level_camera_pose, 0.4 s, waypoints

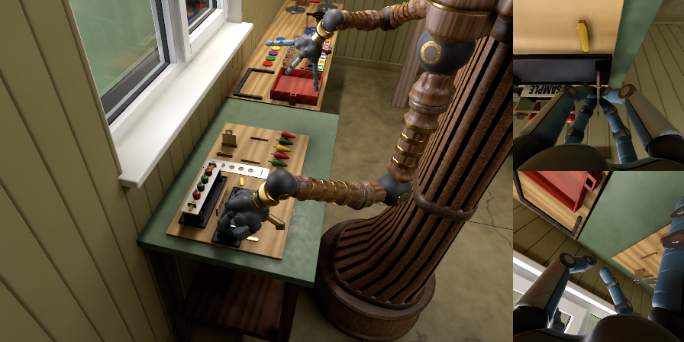R 165 728 1480, -52 83 20, -40 -3 -92, 16, tips 0 -18 179, 146 0 157, 0 18 179, -146 0 157. L -74 901 725, -55 82 15, 39 40 -83, 5, tips 0 12 178, 12 0 178, 1 -12 178, -12 1 178. Camera 981, 1 67 74, 100 -2 0
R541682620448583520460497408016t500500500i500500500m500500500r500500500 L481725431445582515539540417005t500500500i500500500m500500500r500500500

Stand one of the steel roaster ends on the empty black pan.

L481728431444582514538541417000t501489493i484504490m496515491r513496492
